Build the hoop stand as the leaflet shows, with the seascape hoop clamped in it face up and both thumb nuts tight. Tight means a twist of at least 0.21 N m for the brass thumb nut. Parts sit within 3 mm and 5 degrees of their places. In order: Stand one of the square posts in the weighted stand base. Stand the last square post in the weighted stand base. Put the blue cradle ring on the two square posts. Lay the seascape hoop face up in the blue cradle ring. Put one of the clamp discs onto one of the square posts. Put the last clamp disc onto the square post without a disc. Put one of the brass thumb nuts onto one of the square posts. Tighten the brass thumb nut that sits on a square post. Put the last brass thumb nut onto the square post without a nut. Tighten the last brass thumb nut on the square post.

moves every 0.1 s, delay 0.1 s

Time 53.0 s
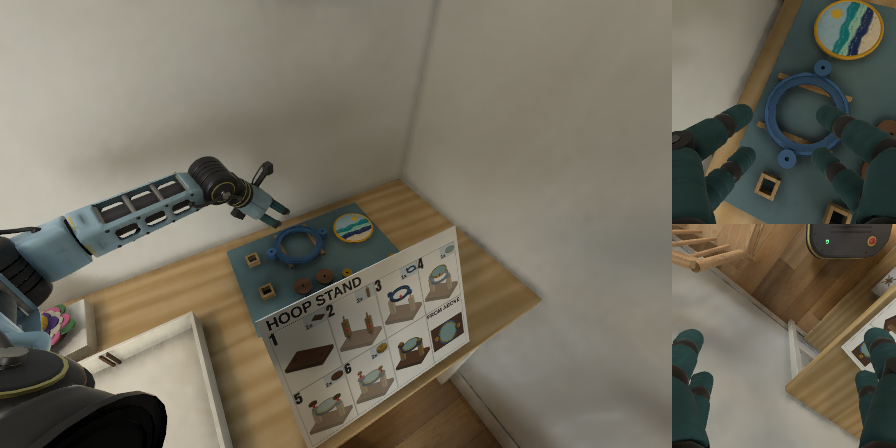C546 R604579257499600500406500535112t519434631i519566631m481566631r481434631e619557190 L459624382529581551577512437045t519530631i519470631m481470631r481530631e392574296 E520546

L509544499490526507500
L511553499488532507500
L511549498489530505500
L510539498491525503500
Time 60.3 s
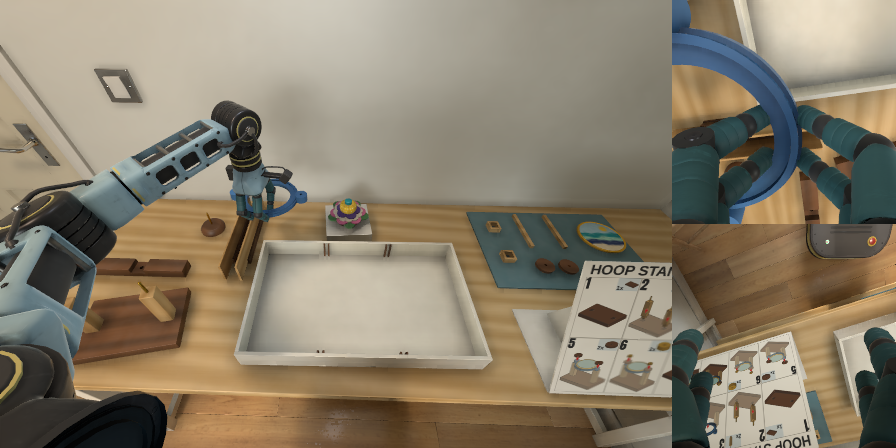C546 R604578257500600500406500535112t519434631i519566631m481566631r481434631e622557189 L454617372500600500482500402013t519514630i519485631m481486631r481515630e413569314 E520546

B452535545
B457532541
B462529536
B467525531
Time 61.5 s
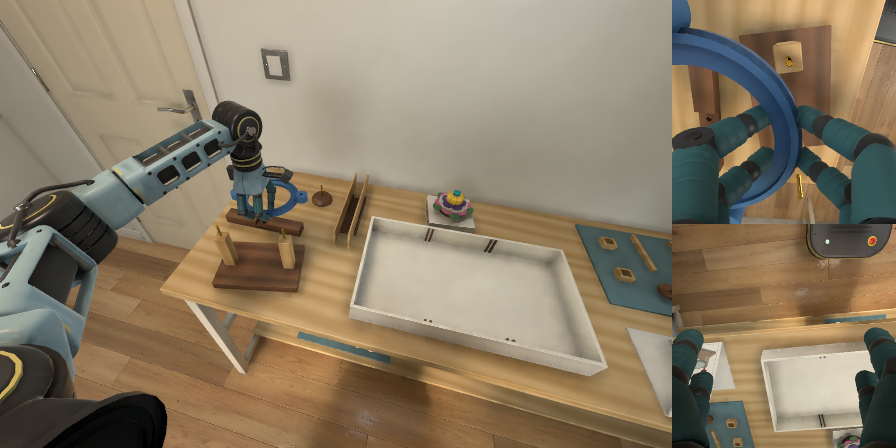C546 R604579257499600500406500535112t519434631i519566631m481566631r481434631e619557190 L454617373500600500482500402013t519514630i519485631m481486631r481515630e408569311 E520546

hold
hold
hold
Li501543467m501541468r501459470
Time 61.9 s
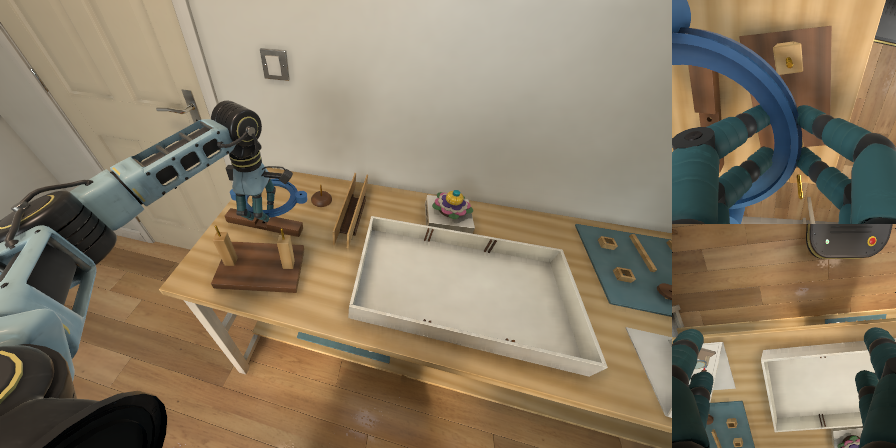C546 R604579257500600500406500535112t519434631i519566631m481566631r481434631e619558190 L454616372500600500482500402013t519514630i519485631m481486631r481515630e408569311 E520546

hold
hold
hold
hold
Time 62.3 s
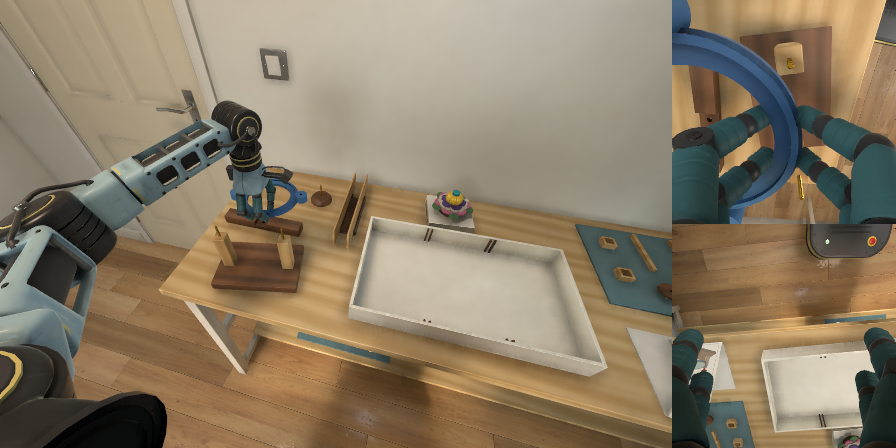C546 R603579257499600500406500535112t519434631i519566631m481566631r481434631e618557190 L454616372500600500482500402013t519514630i519485631m481486630r481515630e408569311 E520546

L495502492
L489505484501500500500
L482509474502500500500
L477511466
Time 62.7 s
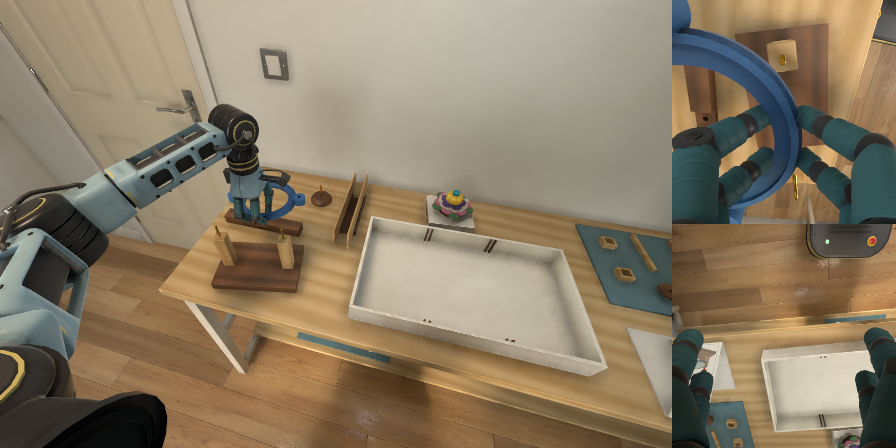C546 R603579257499600500406500535112t519434631i519566631m481566631r481434631e618557190 L452617370500600500482500402013t519514630i519485631m481486630r481515630e406569310 E520546

L475513463502499500500
L475513464
L481513472501499500500
L487513480
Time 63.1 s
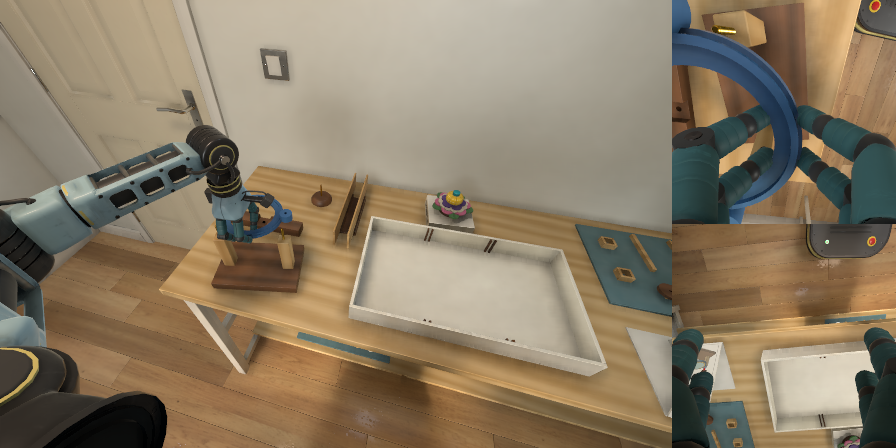C546 R604579257499600500406500535112t519434631i519566631m481566631r481434631e619557190 L444622359500600503482503402013t519514630i519485631m481486630r481515630e394567301 E520546

hold
L497505495
Lt500474486i501543467m501541468r501458470
hold
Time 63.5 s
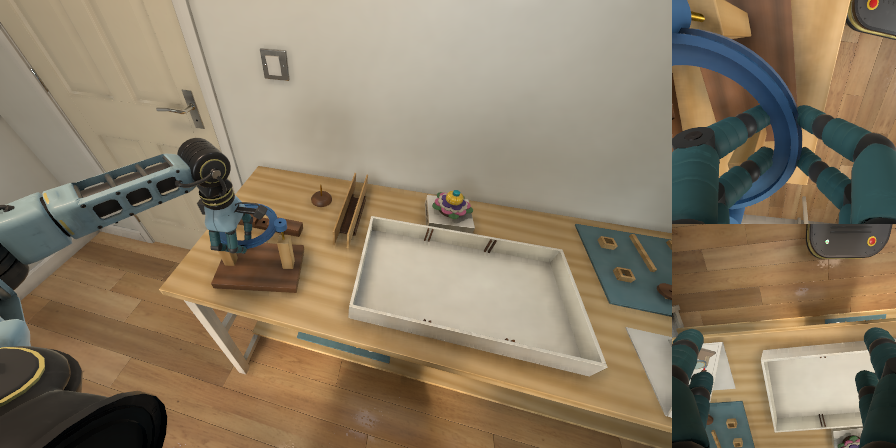C546 R604579257499600500406500535112t519434631i519566631m481566631r481434631e619557190 L442625355500600503483503402013t519514630i519485631m481486630r481515630e390565297 E520546

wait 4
L500502499
L500504499
L500506499
L499506499
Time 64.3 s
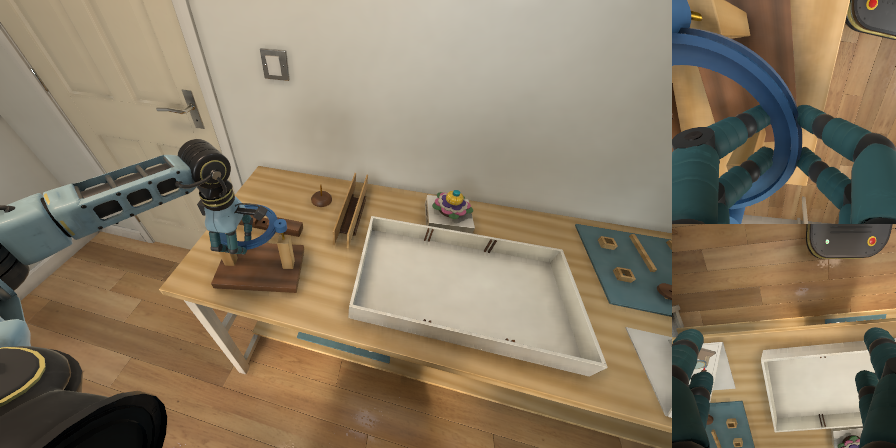C546 R604579257499600500406500535112t519434631i519566631m481566631r481434631e619557190 L442626355500600503483503402013t519514630i519486631m481486630r481515630e390566297 E520546

L499506499
L499506499
L500506499
L500507499
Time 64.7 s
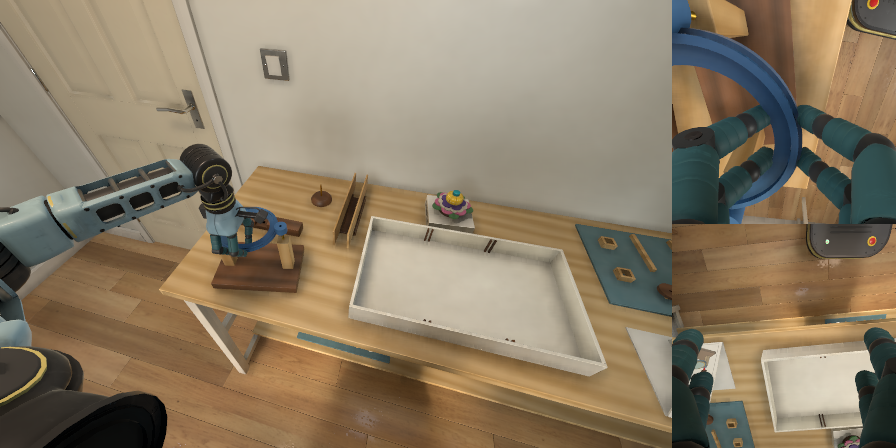C546 R604579257499600500406500535112t519434631i519566631m481566631r481434631e619557190 L442628355500600503483503402013t519514630i519486631m481486630r481515630e391566297 E520546

L500507499
L500507499
L500506499i501543466m501541467r501458469
L500506499
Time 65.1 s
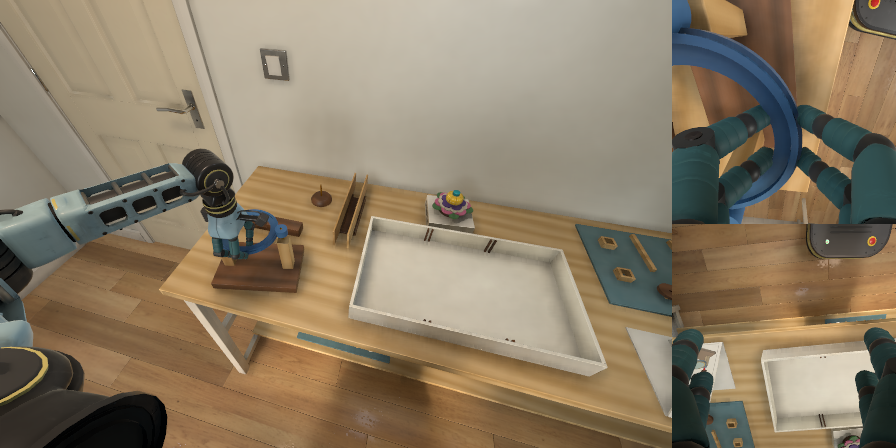C546 R604579257499600500406500535112t519434631i519566631m481566631r481434631e619557190 L442630355500600503483503402013t519514630i519486631m481486630r481515630e391567297 E520546

L500506499
L500507499
L499507499
L499507499
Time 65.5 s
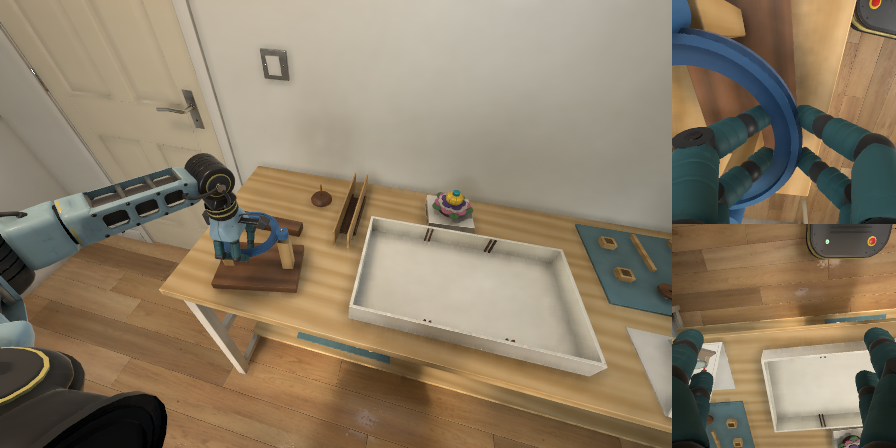C546 R604579257499600500406500535112t519434631i519566631m481566631r481434631e619557190 L442633355500600503483503402012t519514630i519486631m481486630r481515630e391568297 E520546

L499506499
L500506499
hold
hold
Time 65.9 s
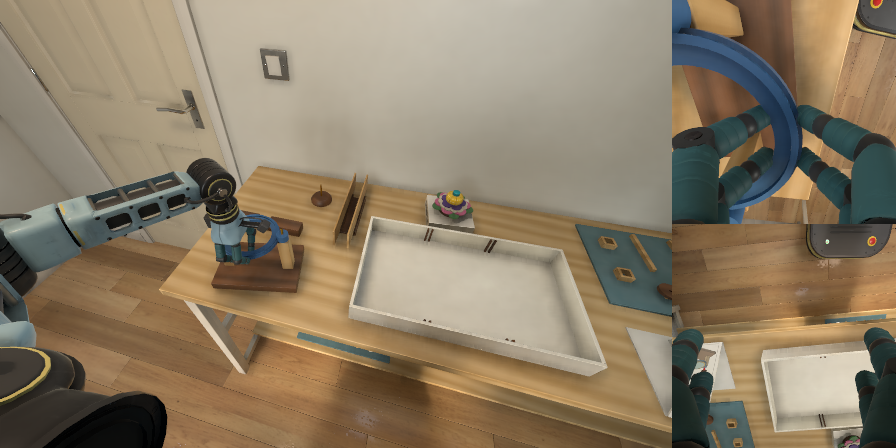C546 R604579257499600500406500535112t519434631i519566631m481566631r481434631e619557190 L442635355500600503483503402012t519514630i519486631m481486630r481515630e391568297 E520546

hold
hold
L499500499t499486495i501525487m501524487r501476488
Lt500501500i500501500m500500501r500499500
Lt500502500i500498500m500498500r500502500
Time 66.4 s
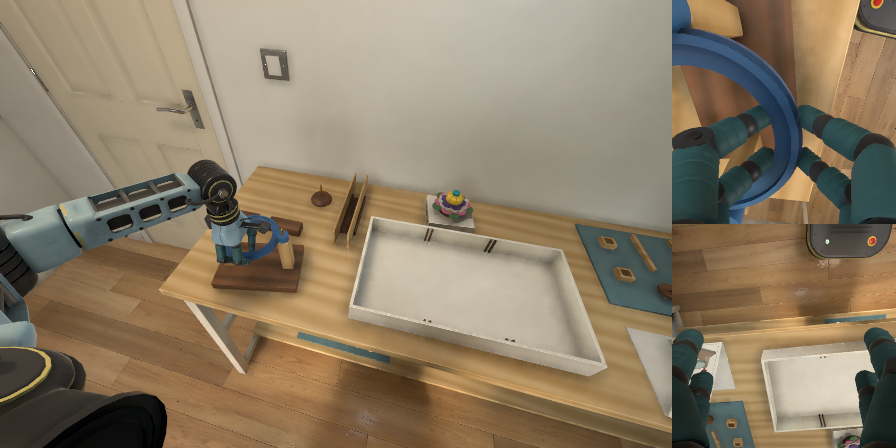C546 R604579257499600500406500535112t519434631i519566631m481566631r481434631e619557190 L442636355500600503483503402013t519515630i519485631m481486630r481515630e391568297 E520546

Lt500503500i500496500m500496500r500504500
Lt500510500i500488500m500489500r500510500
Lt500513500i500487499m500487499r500511499
Lt500508501i500491500m500491500r500507500
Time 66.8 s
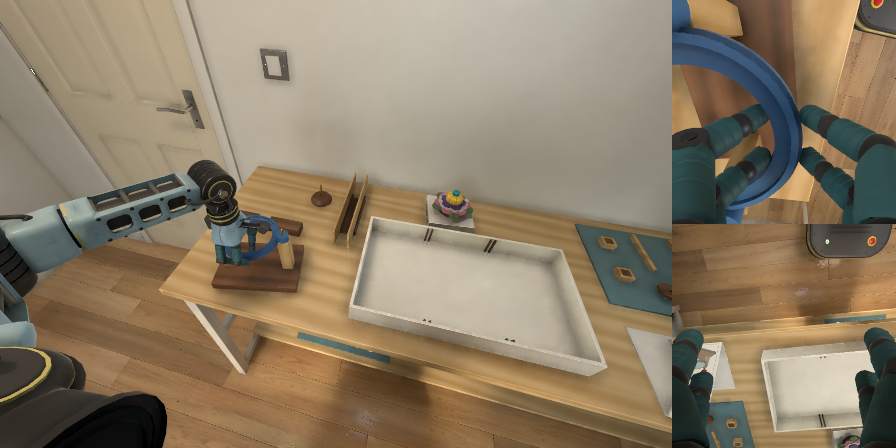C546 R604579257499600500406500535112t519434631i519566631m481566631r481434631e619557190 L442636355500600503483503402020t519518630i519482631m481482631r481519631e391568297 E520546

Li500497500m500496500
L500493499
L500482499
L499471501501495499500t500511500i500489500m500489500r500512500
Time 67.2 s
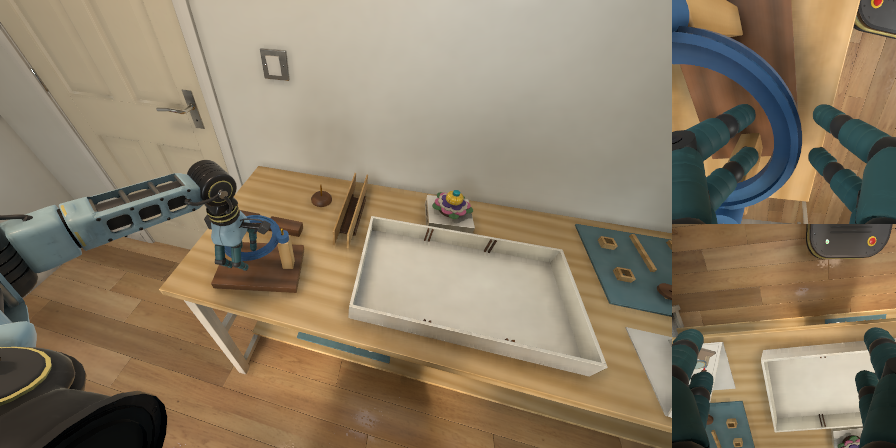C546 R604579257499600500406500535112t519434631i519566631m481566631r481434631e619557190 L442635355500600503483503402040t519528631i519472631m481472631r481528631e391568297 E520546

L497465505504484499500
L495467509506473498500t500509500i500490500m500490500
L493474512508465497500t500516500i500483500m500483500r500516500
L493483513508461496500t500510500i500490500m500490500r500510500
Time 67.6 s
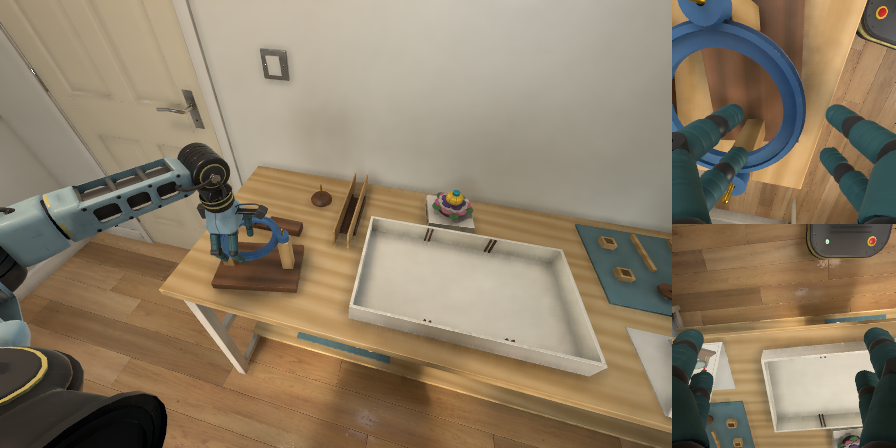C546 R604579257499600500406500535112t519434631i519566631m481566631r481434631e619557190 L441626357500600507496507400060t519538631i519462631m481462631r481538631e390565296 E520546

L492488514509459494500t500518499i500482499m500482500r500519500
L492491514509459493500t500508500i500491500m500491500r500510500
L492492514509459492500t500516499i500482499m500482499r500518499
L493492514509459491500t500508500i500490500m500490500r500510500
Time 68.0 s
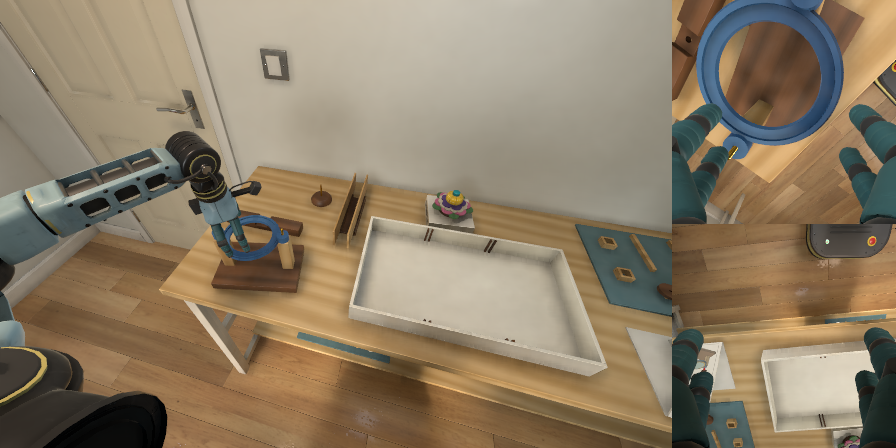C546 R604579257499600500406500535112t519434631i519566631m481566631r481434631e619557190 L439621361501599515536514408091t519555631i519447631m481447632r481553632e388564295 E520546

L492493514509459491500t500516494i500482494m500482494r500517494
L492493514509460489500t500508496i500491496m500491496r500509496
L492493514509460488500t500511494i500489494m500489494r500511494
L493492514509461487500t500507496i500493495m500493495r500507495
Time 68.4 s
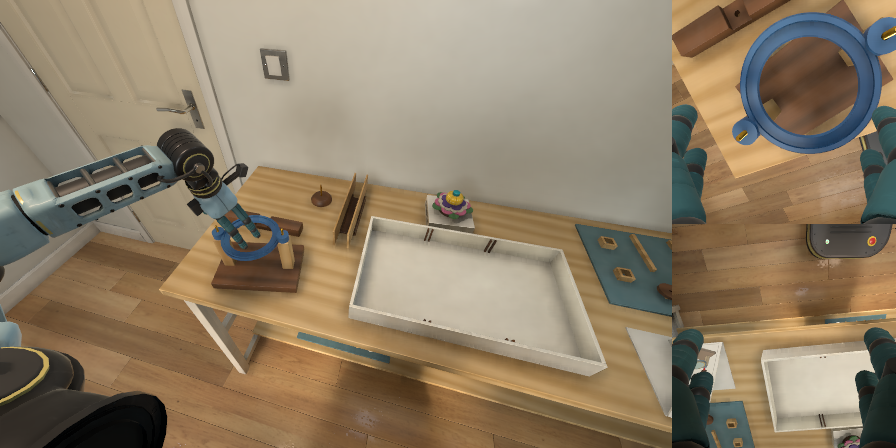C546 R604579257499600500406500535112t519434631i519566631m481566631r481434631e619557190 L436618367501597526579515440112t519572628i519429628m481429628r481571628e387563293 E520546

L493493514508462487500
L493494512507467488500
L495495509506474490500
L497496506505483493500
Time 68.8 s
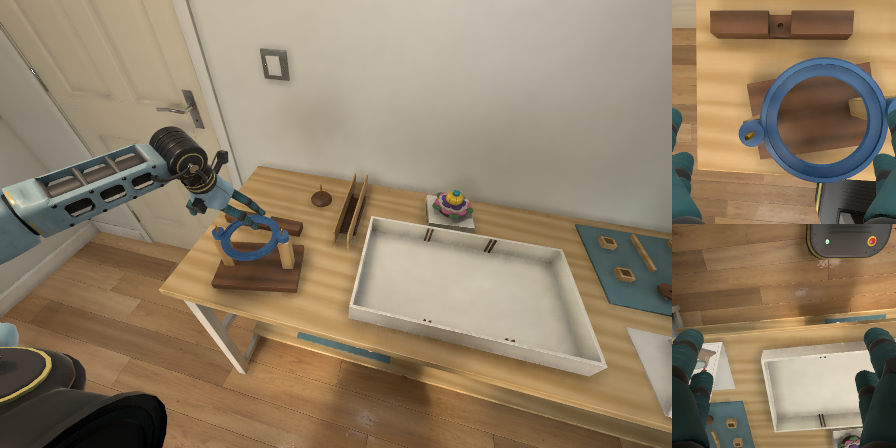C546 R604579257499600500406500535112t519434631i519566631m481566631r481434631e619557190 L434616372502594535598506480112t519579624i519422624m481422624r481578624e386562292 E520546

L498497502
hold
hold
hold
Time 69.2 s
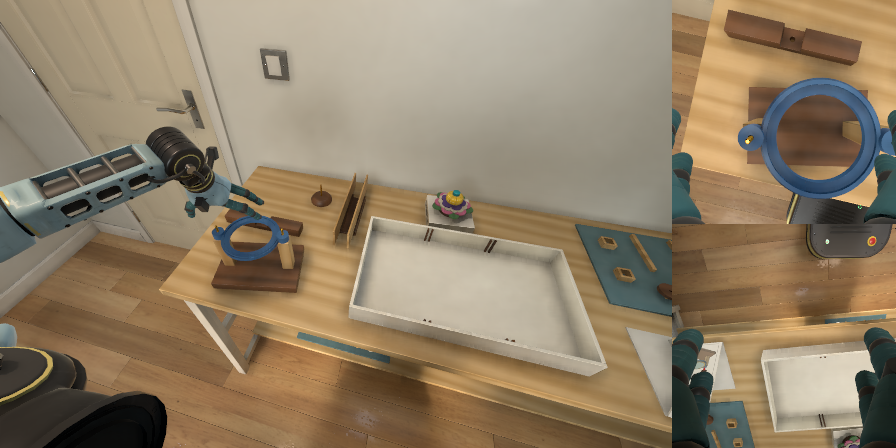C546 R604579257499600500406500535112t519434631i519566631m481566631r481434631e619557190 L433615374502592539600500495112t519579624i519422623m481422623r481578623e386561292 E520546

hold
B502498498
B506495494
B512491489
B517487485
